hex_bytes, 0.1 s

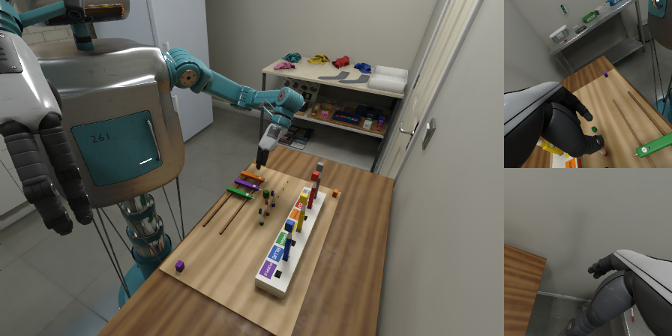R -187 178 206, 0 100 0, 58 0 -82, 96, tips 15 -12 123, 21 106 124, 4 106 125. L 46 514 707, -17 98 7, 34 -1 94, 17, tips 15 -24 124, 15 -69 125, 6 -44 74. Base. Camera 732, 2 61 80, 100 -3 0

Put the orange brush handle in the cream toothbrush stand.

8008008008008008000008008008008008008008008008008308C48C67E18A7812D11800800800800800800800800800800800800
